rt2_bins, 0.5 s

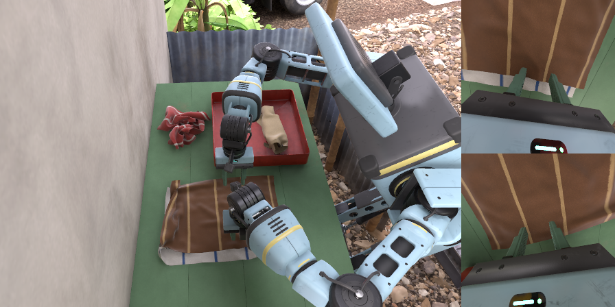R 528 -9 42, 1 11 -99, 100 -1 1, 45. L 514 187 43, -1 -15 -99, -100 1 0, 46. Base. Camera 583 736 974, -4 -68 -73, -100 6 0

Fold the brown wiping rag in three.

0 130 131 108 127 128 128 151 136 127 108 130 129 128 148 128 128 128
